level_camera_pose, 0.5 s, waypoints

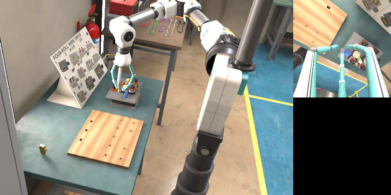R -31 775 1163, 2 100 1, 15 -1 99, 29, tips 0 -21 199, 18 11 199, -18 10 199. Camera 918, 7 57 82, 99 -12 0
R492694541502600501515499599029t500500500i500500500m500500500

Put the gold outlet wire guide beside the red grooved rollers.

R459692502501600501500499600029
